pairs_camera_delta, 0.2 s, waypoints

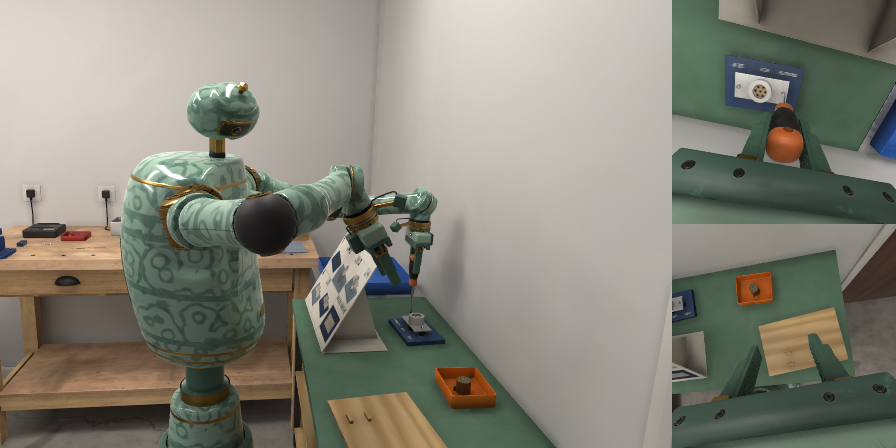R 109 102 1105, 43 85 30, 23 21 -95, 59. L 246 137 1686, -8 97 21, -16 -22 96, 32. Base. Camera 686, 4 -98 -21

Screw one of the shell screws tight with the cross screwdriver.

R: position x=+0 y=+0 z=+0 | L: position x=+0 y=+1 z=-1 rotation rx=-1.0 ry=+27.1 rz=+6.0 grip=-32 | base forward=+0 left=+0 turn_left=+0.0
